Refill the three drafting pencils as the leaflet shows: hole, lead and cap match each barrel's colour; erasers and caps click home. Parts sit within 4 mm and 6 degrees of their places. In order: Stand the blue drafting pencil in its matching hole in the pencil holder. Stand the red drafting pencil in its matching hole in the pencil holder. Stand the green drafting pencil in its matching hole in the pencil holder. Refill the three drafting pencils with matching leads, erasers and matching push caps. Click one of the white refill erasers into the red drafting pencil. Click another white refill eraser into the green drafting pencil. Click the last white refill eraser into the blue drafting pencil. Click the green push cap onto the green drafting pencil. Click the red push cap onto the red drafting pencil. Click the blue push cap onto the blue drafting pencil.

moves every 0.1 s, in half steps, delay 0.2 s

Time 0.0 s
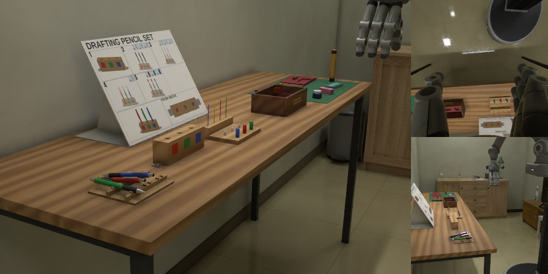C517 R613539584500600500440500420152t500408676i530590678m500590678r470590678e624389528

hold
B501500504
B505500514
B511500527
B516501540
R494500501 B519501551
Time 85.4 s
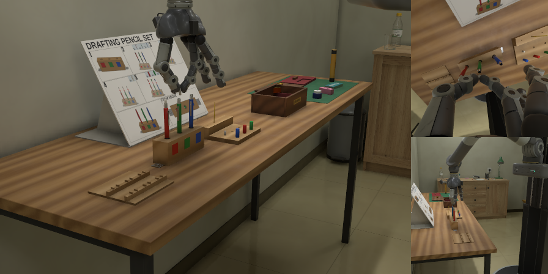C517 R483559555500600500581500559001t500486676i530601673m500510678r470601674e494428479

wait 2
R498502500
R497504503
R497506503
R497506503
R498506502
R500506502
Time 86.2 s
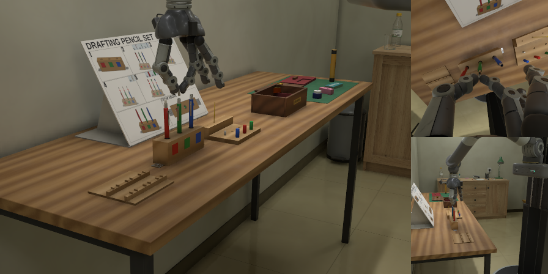C517 R482560556500600500581500559001t500486676i530601673m500510678r470601674e493429480

R500506502
R500508500
hold
R500504500
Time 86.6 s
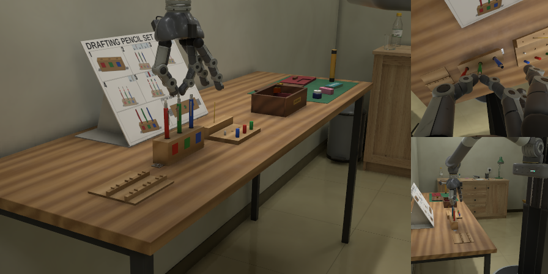C517 R482561556500600500581500559001t500486676i530601673m500510678r470601674e493430480

hold
hold
hold
R500502500t500506498i500498501m500492497r500499501
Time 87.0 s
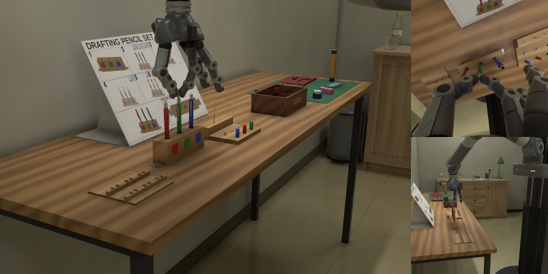C517 R482562556500600500581500559001t500486676i530601673m500510678r470601674e493430481

R500504500t500507497i500496502m500491496r500497501
R500508500i500496502m500490496r500496502
R500512500i500496502
R500510500r500497501
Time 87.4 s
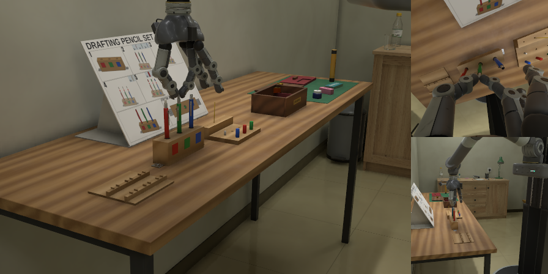C517 R482563556500600501581500559000t500487676i530599674m500510678r470599675e493431481

R502508500
R502506500
R500502498
R500498498
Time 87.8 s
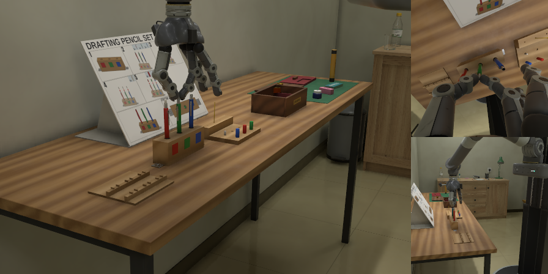C517 R482564556500600501581500559000t500487675i530596676m500510678r470595676e492431481

R500492498
R500490500
R500492500
hold
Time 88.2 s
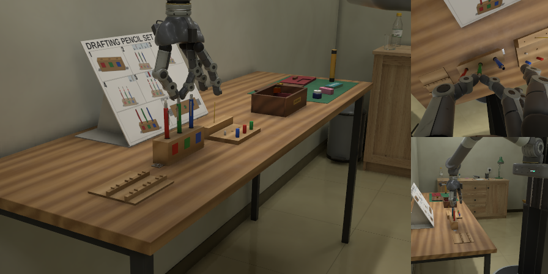C517 R482563556500600501581500559000t500487675i530596676m500510678r470595676e493430481

hold
hold
R500504500t500503499m500495498
R500510500t500501500m500499500
Rt500498500m500501500
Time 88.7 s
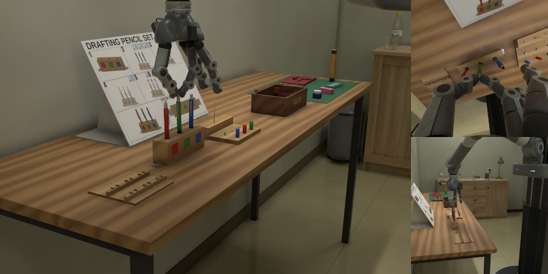C517 R482563556500600501581500559000t500487675i530596676m500510678r470595676e493430481

R500500500t500497500m500503500
R502490500t500496500m500504500
R502476502
R506456507i500512494m500504500r500512494
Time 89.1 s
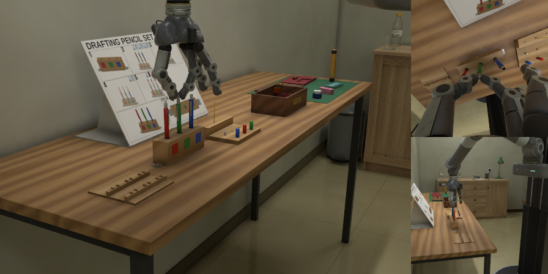C517 R482563556500600500581500559005t500484676i530596676m500513679r470595676e493430481

R513444514i500519489r500517491
R530464536i500519488r500517490
R549500557i500516489r500516489
R563540576i500511491r500513490
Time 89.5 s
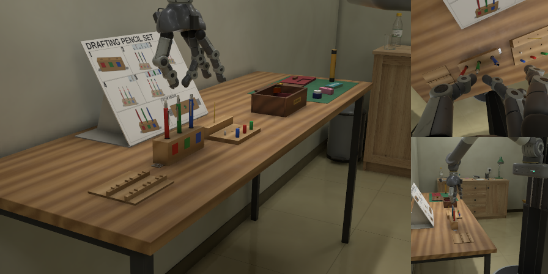C517 R484553559500600501581500559011t500482676i530609669m500517679r470608669e495424482

R572566587t500499500i500507494r500510492
R576582588i500503497e507570599
R574586586e512578596
R563590574500500500500
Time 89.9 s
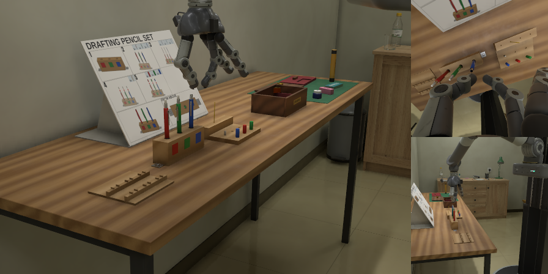C517 R498564576500600500580500559012t500482676i530620661m500517679r470623658e496435501

R551588559i500505496
R532580534
R513566514i500503497
R503544503
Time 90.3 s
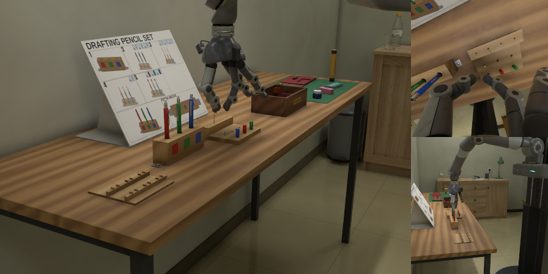C517 R511583591501600499580500559013t500481676i530623658m500517679r470624657e500452518

R498522500
R498506500
hold
hold
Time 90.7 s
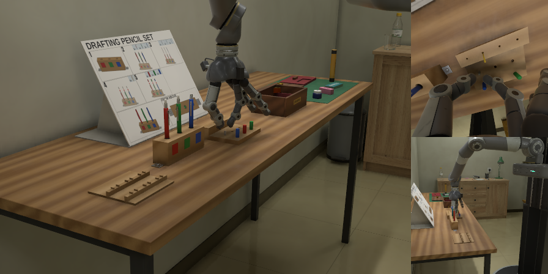C517 R512591592500600500580500559013t500481676i530625657m500517679r470624657e501456519

R500500500
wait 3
R500502500
R500506500
R500512500
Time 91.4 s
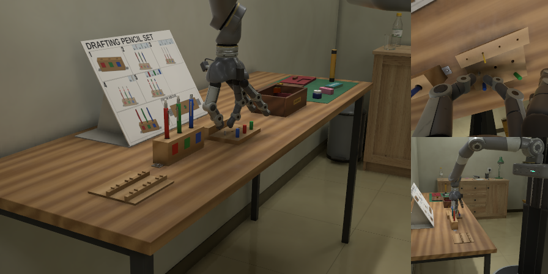C517 R512591592500600500580500559013t500481676i530625657m500517679r470624657e501456519

R502516500
R502516500
R500514500
R500510498
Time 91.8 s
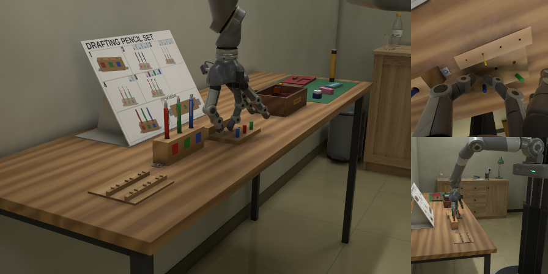C517 R512594592500600500580500559013t500481676i530625657m500517679r470624657e501459520

R500506498
hold
Rm500499499
R500502500
hold
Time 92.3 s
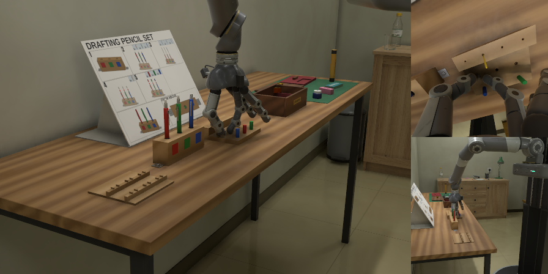C517 R512596592500600500580500559011t500481676i530625657m500516678r470624657e501460520

Rt500504500m500496500
hold
Rt500504500m500496500
Rt500505500m500496500
Rm500496500
Rt500502500m500499500
